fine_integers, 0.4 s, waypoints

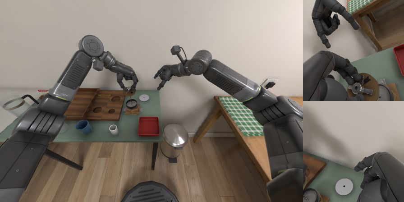R 579 -116 192, -1 61 -79, 100 1 0, 61, tips 15 -5 124, 15 98 125, 6 44 74, -10 40 66, -22 39 59. L 565 36 180, 0 -1 -100, -17 99 -1, 24, tips 15 -28 124, 24 -66 126, 6 -66 126, -10 -40 66, -21 -39 59. Base. Camera 140 -14 501, 69 -12 -71, -15 -99 2
57850,-11601,19199,-18339,-18422,-6261,6065,1524,-472,12447,1505,9812,12541,616,4373,7398,-962,4022,6604,-2151,3903,5936,56526,3577,17968,2704,-31279,109,2368,1487,-2762,12425,2411,-6623,12550,638,-6638,12558,-997,-4020,6579,-2149,-3920,5950,0,0,0

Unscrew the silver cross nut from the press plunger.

57843,-11606,19130,-18371,-18491,-6336,6057,1528,-491,12417,1517,9786,12540,619,4373,7442,-949,4029,6575,-2131,3925,5910,56538,3593,17908,2707,-31275,84,37,1661,-4333,12043,2270,-5779,12328,554,-5859,12290,-996,-4022,6282,-2049,-3923,5652,6,2,2
